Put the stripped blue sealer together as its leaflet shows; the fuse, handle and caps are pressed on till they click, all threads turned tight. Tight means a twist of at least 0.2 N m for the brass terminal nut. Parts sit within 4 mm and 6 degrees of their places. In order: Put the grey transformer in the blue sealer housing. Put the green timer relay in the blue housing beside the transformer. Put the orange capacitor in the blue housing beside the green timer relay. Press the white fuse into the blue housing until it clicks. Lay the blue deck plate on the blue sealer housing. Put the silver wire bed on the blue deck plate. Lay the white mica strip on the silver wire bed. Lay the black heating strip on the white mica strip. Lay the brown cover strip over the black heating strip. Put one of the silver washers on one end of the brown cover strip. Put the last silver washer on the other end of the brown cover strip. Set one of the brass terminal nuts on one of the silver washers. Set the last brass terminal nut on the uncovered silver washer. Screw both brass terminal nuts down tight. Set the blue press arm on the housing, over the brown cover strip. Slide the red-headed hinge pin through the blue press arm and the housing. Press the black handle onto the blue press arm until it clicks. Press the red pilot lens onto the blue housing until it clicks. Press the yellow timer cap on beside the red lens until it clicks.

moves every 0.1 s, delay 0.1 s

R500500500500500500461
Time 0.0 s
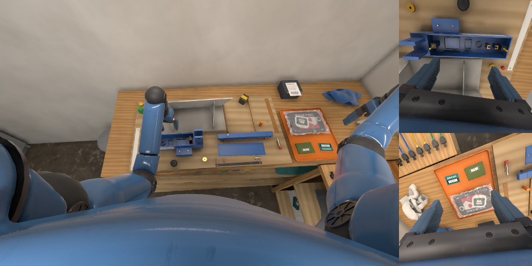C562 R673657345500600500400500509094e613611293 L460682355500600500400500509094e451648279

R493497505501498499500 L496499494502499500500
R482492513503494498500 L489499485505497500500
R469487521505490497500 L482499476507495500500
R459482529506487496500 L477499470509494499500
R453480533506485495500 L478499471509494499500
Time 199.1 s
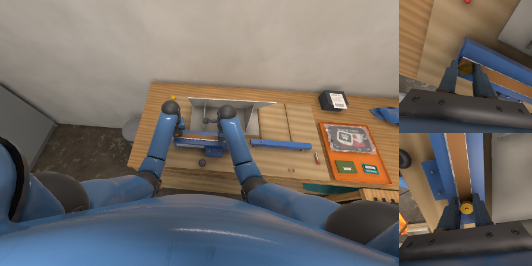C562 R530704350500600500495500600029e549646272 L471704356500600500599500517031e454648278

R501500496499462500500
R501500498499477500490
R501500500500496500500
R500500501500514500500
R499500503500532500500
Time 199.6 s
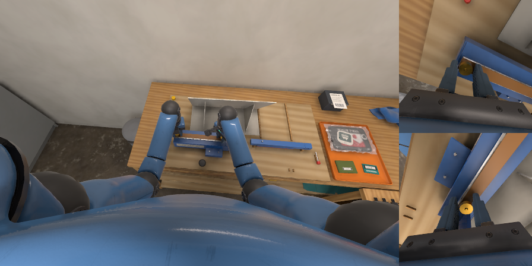C562 R530704349500600500443500582029e549647271 L471704356500600500599500517031e454648278

R498500504500546500500
R499500505500552500500
R500500505500553500500
R501500505501553500494
R502500505501550500510
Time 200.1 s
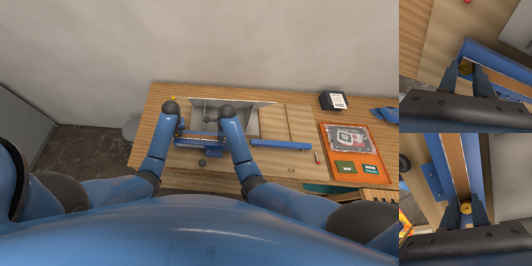C562 R530704351500600499522501598024e548646274 L471704356500600500599500517031e454648278

R502499503500538500505
R501499502500525500500
R500499501501512500500 L500500500
R500500500
R500500500500500500500
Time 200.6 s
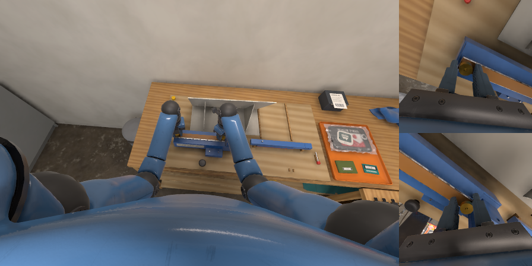C562 R531704353500600500574500567029e549646275 L471704356500600500599500517031e454648278

hold
hold
hold
R499500499500492500500 L500500500500492500500
R499500498500482500500 L500500500500481500500
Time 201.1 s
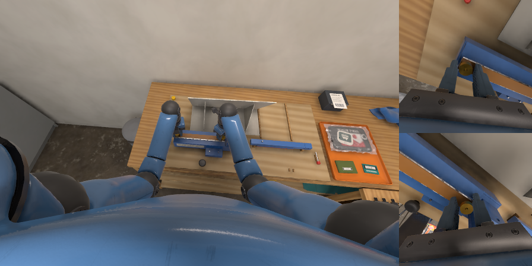C562 R531704353500600500573500568029e549646275 L471704356500600500598500518031e454648278

R498500497500467500500 L501500500500465500500
R498500496500454500500 L501499500500451500500
R499500495500448500500 L501499500500446500500
R500499494500447500500 L500500501500445500500
R500499495500447500500 L500500501500444500500
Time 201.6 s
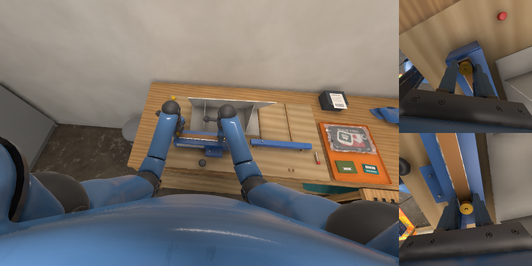C562 R530704351500600500505500600029e549646273 L471704356500600500555500583031e454648278

R501500496500450500500 L500500500500444500500
R501500496500462500500 L500500500500445500500
R501500497500477500490 L500500501500445500500
R500500499500496500500 L500499501500444500500
R500500501500514500500 L499500500500444500500
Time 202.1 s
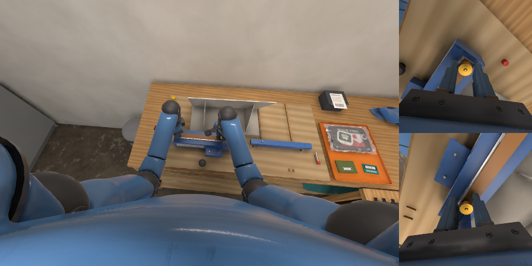C562 R530704349500600500441500581029e549647271 L471704357500600500454500589031e454648278

R499500503500532500500 L499500500500445500500
R499500505500546500500 L499500500500445500500
R500500506500552500500 L499500500500444500500
R501500505500553500500 L499500500500447500500
R502500505500553500496 L500499500500460500500
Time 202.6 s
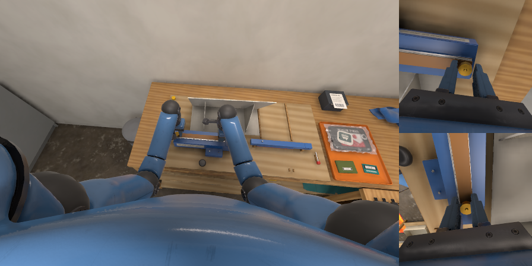C562 R530704351500600500511500599023e549646273 L471704357500600500400500504031e454648279

R502500505500551500500 L500499500500476500488
R502499503500538500500 L500500500500496500500
R502499502500523500510 L500500500500514499500
R500499500500504500506 L501500500500534499500
R499499499500486500500 L501500500500549500500
